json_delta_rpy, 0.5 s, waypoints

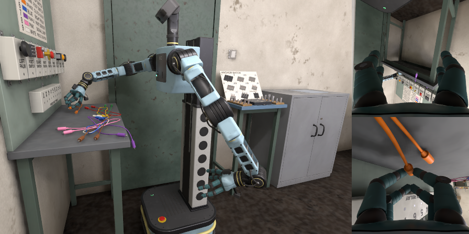R 606 -263 872, 47 58 -67, -78 63 0, 8, tips 18 -13 129, 19 12 129, -19 5 127, -19 -5 127. L 2 365 605, 64 -67 -39, 68 72 -12, 112, tips 19 66 131, 19 -66 131, -19 -66 131, -19 66 131. Base. Camera 420 1070 1101, -34 -91 -24, -94 34 2

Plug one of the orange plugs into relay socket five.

{"right": {"position": {"x": -83.5, "y": 1.8, "z": -9.7}, "rotation": {"roll": 0.5, "pitch": -0.1, "yaw": -9.9}, "grip": 0.00, "thumb": {"thumb_x": 0.0, "thumb_y": 19.0, "thumb_z": -9.6}, "index": {"index_x": 0.0, "index_y": -30.8, "index_z": -19.8}, "middle": {"middle_x": 0.0, "middle_y": -22.9, "middle_z": -15.8}, "ring": {"ring_x": 0.0, "ring_y": 22.6, "ring_z": -15.6}}, "left": {"position": {"x": 0.2, "y": 0.6, "z": -0.5}, "thumb": {"thumb_x": 0.0, "thumb_y": 0.1, "thumb_z": 0.0}, "ring": {"ring_x": 0.0, "ring_y": 0.1, "ring_z": 0.0}}, "base": {"forward": -0.1, "left": -0.2, "turn_left": 0.0}}
